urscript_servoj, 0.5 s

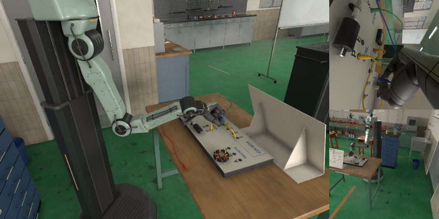R joints -20 9 107 35 -64 -97, 617 301 105, 75 17 -64, -17 98 6, 0, tips 23 42 129, 25 66 132, 8 54 75, -14 52 67. Torso joints 680. Base. Camera 758 -650 700, -40 78 -48, 90 43 -5
servoj([-0.3422, 0.1545, 1.8607, 0.6148, -1.1227, -1.6879])
rq_move(255)
set_thumb([0.023, 0.042, 0.129])
set_index([0.025, 0.066, 0.132])
set_middle([0.008, 0.054, 0.075])
set_ring([-0.014, 0.052, 0.067])
set_torso([0.680])
set_base([0.000, 0.000, 0.0000])

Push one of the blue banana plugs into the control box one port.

servoj([-0.3284, 0.2741, 1.5426, 0.6326, -0.8465, -1.8990])
rq_move(254)
set_thumb([0.025, 0.062, 0.118])
set_index([0.029, 0.048, 0.119])
set_middle([0.008, 0.055, 0.075])
set_base([0.000, 0.000, -0.0001])
